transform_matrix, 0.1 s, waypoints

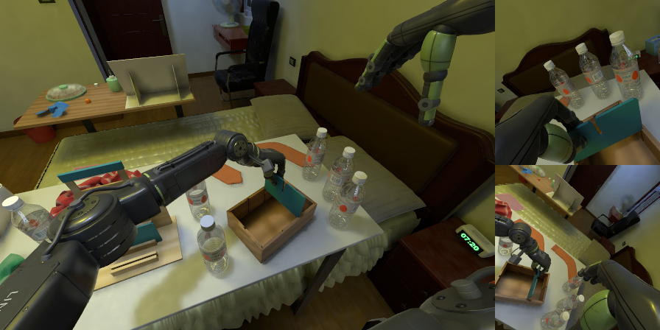R 313 -342 1289, 0 0 -100, 100 0 0, 96, tips 15 -12 123, 21 106 124, 4 106 125, -13 107 122, -28 104 102. L 487 -265 958, -10 -18 -98, -36 92 -14, 0, tips 16 -39 124, 24 -51 126, 6 -52 125, -10 -43 56, -22 -42 51. Base. Camera 101 -32 1434, 69 -25 -68, -34 -94 0
right matrix: -0.001 1.000 -0.001 0.313 1.000 0.001 0.002 -0.342 0.002 -0.001 -1.000 1.289; gripper: 0.096; thumb: 0.015 -0.012 0.123; index: 0.021 0.106 0.124; middle: 0.004 0.106 0.125; ring: -0.013 0.107 0.122; little: -0.028 0.104 0.102
left matrix: -0.928 -0.357 -0.102 0.487 -0.336 0.924 -0.182 -0.265 0.159 -0.135 -0.978 0.958; gripper: 0.000; thumb: 0.016 -0.039 0.124; index: 0.024 -0.051 0.126; middle: 0.006 -0.052 0.125; ring: -0.010 -0.043 0.056; little: -0.022 -0.042 0.051
base: 0.000 0.000 0.000

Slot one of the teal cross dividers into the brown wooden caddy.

right matrix: -0.001 1.000 0.000 0.313 1.000 0.001 0.001 -0.342 0.001 0.000 -1.000 1.289
left matrix: -0.923 -0.361 -0.134 0.489 -0.333 0.923 -0.195 -0.264 0.194 -0.135 -0.972 0.950; thumb: 0.019 -0.077 0.102; index: 0.017 -0.030 0.115; middle: 0.004 -0.035 0.115
